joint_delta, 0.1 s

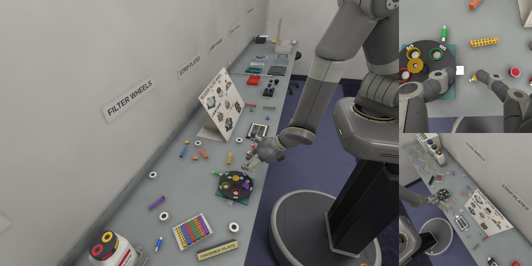R joints -45 37 -11 144 49 -40 109, 474 138 83, 60 -10 -79, -17 -99 0, 34, tips 0 -30 176, 30 123 158, 0 28 178, -30 123 158. Torso joints 844. Camera 431 757 744, 30 -72 -62, -95 -31 -9

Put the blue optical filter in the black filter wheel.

R584497493512412478524501t500500500i500501499m500500500r500502499
